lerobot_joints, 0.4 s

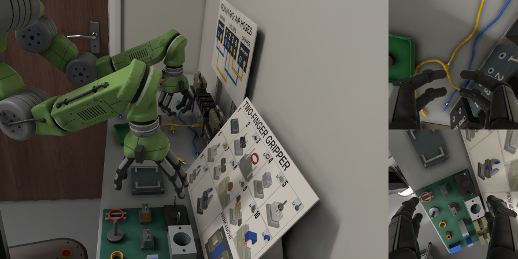R joints 39 -40 80 82 116 161 105, 357 -379 137, 15 4 -99, 85 -52 10, 126, tips 18 -74 147, 18 74 147, -18 74 147, -18 -74 147. L joints -14 15 24 78 124 143 -26, 562 75 70, 11 -3 -99, 96 27 10, 22, tips 19 19 131, 18 -19 131, -18 -19 131, -18 19 131. Torso joints 748. Base. Camera 185 -992 642, 34 80 -49, 94 -34 10
{"right_j1.pos": 38.7, "right_j2.pos": -39.6, "right_j3.pos": 80.3, "right_j4.pos": 82.1, "right_j5.pos": 116.4, "right_j6.pos": 161.0, "right_j7.pos": 104.8, "right_grip.pos": 100, "right_thumb_x.pos": 18.4, "right_thumb_y.pos": -73.8, "right_thumb_z.pos": 146.7, "right_index_x.pos": 18.4, "right_index_y.pos": 73.6, "right_index_z.pos": 146.7, "right_middle_x.pos": -18.4, "right_middle_y.pos": 73.6, "right_middle_z.pos": 146.7, "right_ring_x.pos": -18.4, "right_ring_y.pos": -73.6, "right_ring_z.pos": 146.7, "left_j1.pos": -14.1, "left_j2.pos": 15.3, "left_j3.pos": 23.6, "left_j4.pos": 78.2, "left_j5.pos": 124.5, "left_j6.pos": 142.5, "left_j7.pos": -26.2, "left_grip.pos": 18, "left_thumb_x.pos": 18.5, "left_thumb_y.pos": 19.1, "left_thumb_z.pos": 130.8, "left_index_x.pos": 18.4, "left_index_y.pos": -19.2, "left_index_z.pos": 130.8, "left_middle_x.pos": -18.4, "left_middle_y.pos": -19.2, "left_middle_z.pos": 130.8, "left_ring_x.pos": -18.4, "left_ring_y.pos": 19.2, "left_ring_z.pos": 130.8, "t1.pos": 748.2, "forward.pos": 0.0, "left.pos": 0.0, "turn_left.pos": 0.0}

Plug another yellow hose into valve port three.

{"right_j1.pos": 38.7, "right_j2.pos": -39.7, "right_j3.pos": 80.3, "right_j4.pos": 82.2, "right_j5.pos": 116.4, "right_j6.pos": 161.0, "right_j7.pos": 104.8, "right_grip.pos": 100, "right_thumb_x.pos": 18.4, "right_thumb_y.pos": -73.8, "right_thumb_z.pos": 146.7, "right_index_x.pos": 18.4, "right_index_y.pos": 73.6, "right_index_z.pos": 146.7, "right_middle_x.pos": -18.4, "right_middle_y.pos": 73.6, "right_middle_z.pos": 146.7, "right_ring_x.pos": -18.4, "right_ring_y.pos": -73.6, "right_ring_z.pos": 146.7, "left_j1.pos": -13.3, "left_j2.pos": 16.5, "left_j3.pos": 25.0, "left_j4.pos": 69.2, "left_j5.pos": 123.9, "left_j6.pos": 142.7, "left_j7.pos": -49.8, "left_grip.pos": 17, "left_thumb_x.pos": 18.5, "left_thumb_y.pos": 19.1, "left_thumb_z.pos": 130.8, "left_index_x.pos": 18.4, "left_index_y.pos": -19.3, "left_index_z.pos": 131.0, "left_middle_x.pos": -18.4, "left_middle_y.pos": -19.8, "left_middle_z.pos": 131.0, "left_ring_x.pos": -18.4, "left_ring_y.pos": 19.7, "left_ring_z.pos": 131.0, "t1.pos": 748.2, "forward.pos": 0.0, "left.pos": 0.0, "turn_left.pos": 0.0}
